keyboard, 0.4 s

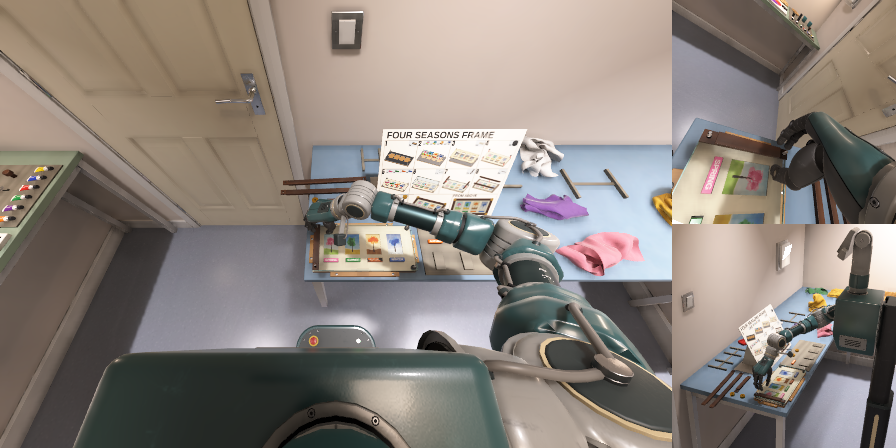R -49 634 317, 0 100 2, -95 -1 30, 31, tips 15 24 124, 23 70 126, 6 70 125, -10 40 66, -21 40 60. Base. Head 0 62. Camera 1494, 0 88 47, 100 0 0

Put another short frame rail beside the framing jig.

> a15 f4 s32 q15
